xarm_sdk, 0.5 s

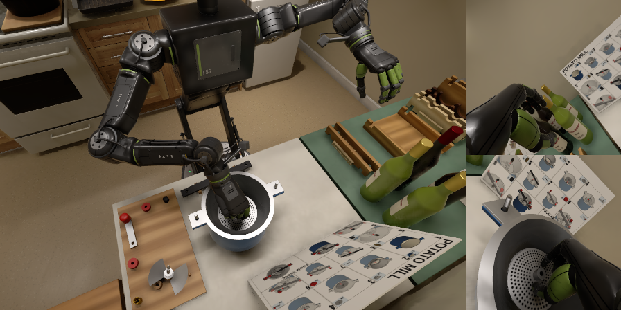R 540 -128 99, 1 1 -100, 98 20 1, 20, tips 15 22 124, 16 70 125, 7 45 65, -10 41 57, -22 40 52. L 473 317 339, 45 10 -89, -89 3 -45, 51, tips 15 -14 124, 21 -80 125, 4 -80 126, -13 -80 122, -28 -82 109. Base. Camera 775 -247 759, -53 24 -81, 40 91 0
right.set_servo_cartesian([539.7, -127.5, 99.4, 179.3, -0.2, 101.6])
right.set_gripper_position(177)
right.move_thumb(15.4, 22.4, 124.4)
right.move_index(15.6, 70.3, 125.1)
right.move_middle(6.7, 44.6, 65.2)
right.move_ring(-9.9, 41.3, 57.3)
right.move_little(-21.8, 40.2, 52.3)
left.set_servo_cartesian([472.5, 317.1, 338.9, -153.3, 5.7, -89.1])
left.set_gripper_position(448)
left.move_thumb(15.0, -14.1, 124.4)
left.move_index(20.5, -79.7, 125.4)
left.move_middle(3.9, -79.7, 125.5)
left.move_ring(-12.7, -79.7, 121.6)
left.move_little(-27.5, -81.9, 109.3)
base.move(0.0, 0.0, 0.0)

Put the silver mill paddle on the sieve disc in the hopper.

right.set_servo_cartesian([539.1, -127.4, 115.2, 179.3, -0.2, 101.6])
right.set_gripper_position(197)
right.move_thumb(14.8, 21.3, 124.3)
right.move_index(14.8, 72.2, 125.6)
right.move_middle(5.7, 44.3, 73.1)
right.move_ring(-9.9, 41.3, 64.0)
right.move_little(-21.6, 39.2, 57.3)
left.set_servo_cartesian([472.4, 317.1, 339.0, -153.3, 5.7, -89.1])
left.set_gripper_position(447)
left.move_thumb(15.1, -13.4, 124.4)
left.move_index(20.6, -80.0, 125.4)
left.move_middle(3.8, -80.3, 125.5)
left.move_ring(-12.7, -79.5, 121.6)
base.move(-0.2, 0.1, 0.0)
